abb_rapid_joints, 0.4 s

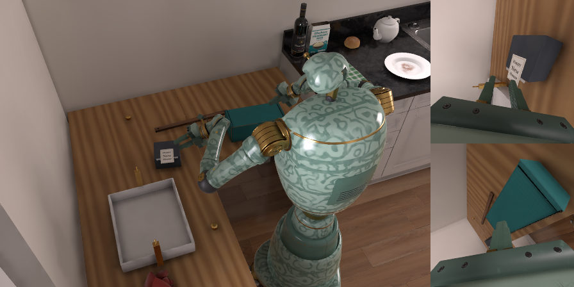R joints 60 34 -67 122 62 -80 -32, 476 -19 189, 51 50 -70, -50 -50 -71, 0. L joints 20 44 -26 115 43 -151 59, 433 472 150, 25 86 -45, -14 -43 -89, 30. Torso joints 345. Base. Camera -820 810 1467, 65 -26 -72, -40 -92 -2
T_ROB_R: MoveAbsJ [59.9,33.6,-66.9,121.9,61.9,-80.3,-32.0], vmax, fine, tool0;
T_ROB_R: g_MoveTo 0.0;
T_ROB_L: MoveAbsJ [19.6,43.6,-26.0,115.3,42.5,-150.6,58.7], vmax, fine, tool0;
T_ROB_L: g_MoveTo 30.3;
Set_torso [344.5];
Set_base [0.0,0.0,0.0];

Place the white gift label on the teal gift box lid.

T_ROB_L: MoveAbsJ [18.5,45.2,-30.6,113.3,37.2,-147.5,61.4], vmax, fine, tool0;
